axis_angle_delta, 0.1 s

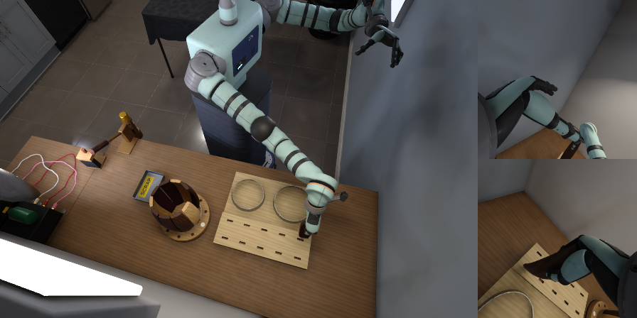R 624 -427 232, -6 19 -98, 32 -93 -20, 9, tips 13 24 104, 19 45 105, 4 46 105. L 540 -19 603, -4 -98 -21, -99 7 -15, 81, tips 13 10 103, 18 -89 104, 3 -89 105. Base. Camera 581 -717 1115, -31 37 -88, 82 57 -5

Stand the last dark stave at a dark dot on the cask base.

right position: 0.0 -0.1 0.0; rotation: -0.32 0.95 -0.01 0.1; gripper: 0.0; thumb: 0.1 1.2 -0.3; index: -0.1 -0.8 -0.3; middle: 0.0 -0.4 -0.2
left position: 0.0 0.0 0.0
base: 0.0 0.0 0.0
